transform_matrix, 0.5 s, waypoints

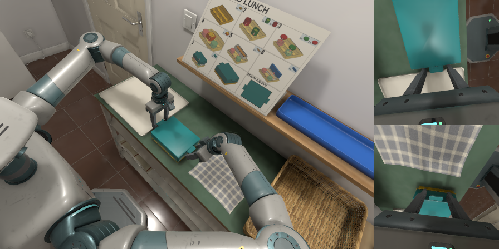R 550 -180 61, 0 47 -88, -100 -1 0, 66. L 549 52 62, 0 0 -100, -100 0 0, 66. Base. Camera 171 -380 825, 49 34 -80, 68 -72 11
right matrix: 0.004 -1.000 -0.005 0.550 -0.884 -0.006 0.468 -0.180 -0.468 0.002 -0.884 0.061; gripper: 0.066
left matrix: -0.001 -1.000 -0.003 0.549 -1.000 0.001 -0.001 0.052 0.001 0.003 -1.000 0.062; gripper: 0.066
base: 0.000 0.000 0.000

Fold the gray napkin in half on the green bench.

right matrix: 0.003 -1.000 -0.001 0.563 -0.884 -0.003 0.468 -0.239 -0.468 0.000 -0.884 0.104
left matrix: -0.014 -1.000 -0.004 0.563 -1.000 0.014 -0.001 -0.019 0.001 0.004 -1.000 0.102
